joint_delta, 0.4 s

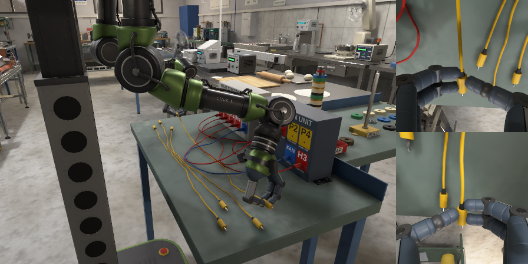R joints 22 -9 86 -28 -102 -33, 312 -386 846, 10 -15 -98, 97 25 6, 6, tips 0 -12 128, 12 11 130, -12 11 130. L joints 11 -15 96 -21 -108 -21, 311 320 870, 16 14 -98, -97 22 -12, 6, tips 0 13 128, 12 -11 130, -12 -11 130. Torso joints 819. Base. Camera -60 -850 1280, 35 86 -37, 92 -38 -1

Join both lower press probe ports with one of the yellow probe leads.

R427413657464503364494t500506497i500495498m500494497 L503409692458535275494t500493496i500506497m500508496 B500500500
